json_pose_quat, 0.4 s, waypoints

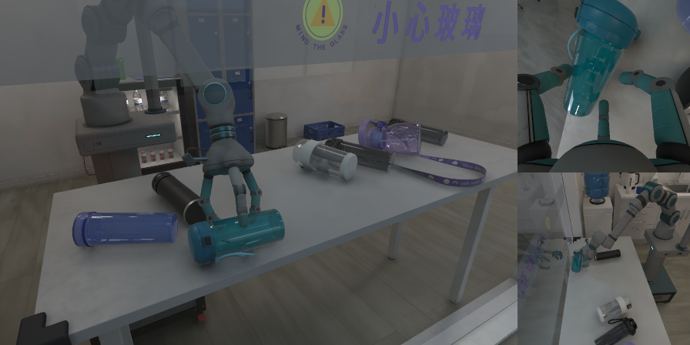R 743 199 53, 49 -8 -87, -85 16 -50, 82, tips 0 -70 179, 35 21 179, -35 21 179. Camera 1314 -37 434, -82 42 -40, 46 89 -2
{"arm": {"position": [0.743, 0.199, 0.053], "rotation": [0.169, -0.617, 0.743, -0.197], "gripper": 0.082, "thumb": [0.000, -0.070, 0.179], "index": [0.035, 0.021, 0.179], "middle": [-0.035, 0.021, 0.179]}}

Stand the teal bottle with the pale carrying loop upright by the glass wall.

{"arm": {"position": [0.739, 0.198, 0.045], "rotation": [0.161, -0.621, 0.743, -0.190], "gripper": 0.064, "thumb": [0.000, -0.055, 0.177], "index": [0.036, 0.021, 0.179], "middle": [-0.036, 0.021, 0.179]}}
